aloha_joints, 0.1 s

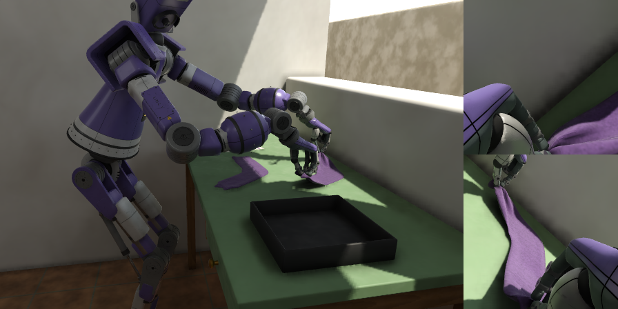R joints 61 28 -33 87 44 -62 -5, 605 -130 855, 9 5 -99, 84 53 10, 0, tips 16 43 121, 21 57 124, 4 56 123, -12 55 122. L joints 81 16 -44 53 23 -62 35, 708 169 852, 0 0 -100, -99 -15 0, 0, tips 15 -38 123, 17 -53 124, 7 -45 63, -10 -43 56. Torso joints 439. Base. Camera 460 -1277 1230, -8 96 -27, 100 8 1
[1.412, 0.274, -0.769, 0.930, 0.401, -1.090, 0.613, 0.00, 0.015, -0.038, 0.123, 0.017, -0.053, 0.124, 0.007, -0.045, 0.063, -0.010, -0.043, 0.056, 1.065, 0.484, -0.570, 1.514, 0.775, -1.079, -0.088, 0.00, 0.016, 0.043, 0.121, 0.021, 0.057, 0.124, 0.004, 0.056, 0.123, -0.012, 0.055, 0.122, 0.439, 0.000, 0.000, 0.000]

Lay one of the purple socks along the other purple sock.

[1.418, 0.278, -0.765, 0.946, 0.404, -1.111, 0.611, 0.00, 0.017, -0.051, 0.118, 0.018, -0.042, 0.120, 0.006, -0.045, 0.063, -0.010, -0.043, 0.056, 1.073, 0.487, -0.568, 1.524, 0.779, -1.096, -0.082, 0.00, 0.016, 0.049, 0.119, 0.020, 0.051, 0.122, 0.004, 0.055, 0.123, -0.012, 0.055, 0.122, 0.439, 0.000, 0.000, 0.000]
